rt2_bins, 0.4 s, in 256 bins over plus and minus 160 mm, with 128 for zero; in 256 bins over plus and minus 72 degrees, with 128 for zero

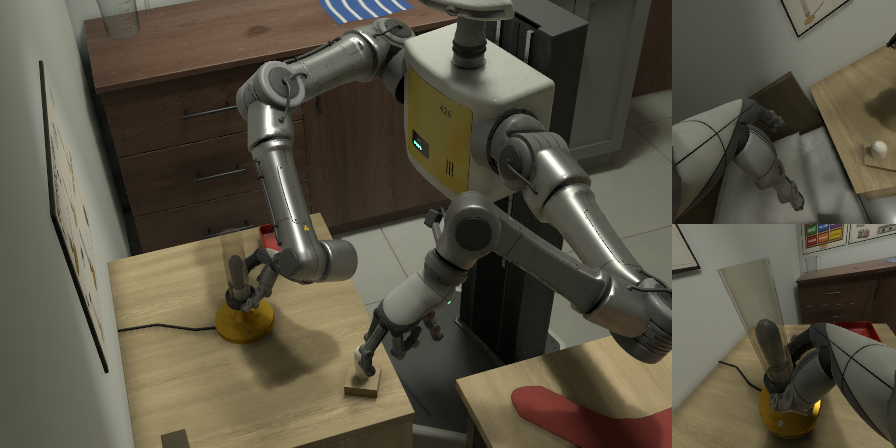R 608 39 78, 69 -16 -70, -22 -98 0, 52, tips 13 17 134, 26 84 135, 7 86 135, -11 43 69. L 506 446 251, 0 0 -100, -100 0 0, 104, tips 9 10 133, 26 -112 135, 6 -113 135, -11 -44 72. Base. Camera 984 1162 1228, -36 -68 -64, -86 50 -5

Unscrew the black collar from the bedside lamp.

0 129 126 128 128 127 195 164 127 124 130 128 130 128 128 129 128 128 128 124 128 128 128 128 128 128 0 128 128 128 128 128 128 128 128 128 128 128 128 128 128 128
